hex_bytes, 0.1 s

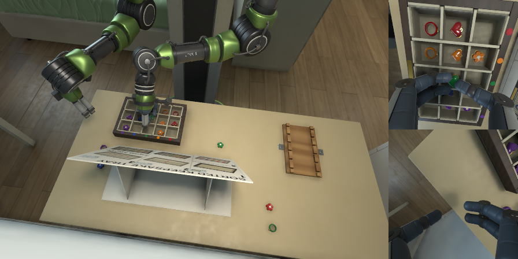R -386 668 442, 1 100 0, 78 0 -63, 36, tips 0 -28 130, 12 26 131, -12 26 131. L -139 691 424, 1 100 3, -14 3 -99, 5, tips 0 11 129, 12 -11 131, -12 -11 130. Base. Camera 730, 3 88 48, 100 -3 0

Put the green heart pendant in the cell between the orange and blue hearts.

800800800800800800B648008008008008008008008008007F47FF80E800800800FFF800800800800800800800800800800800800
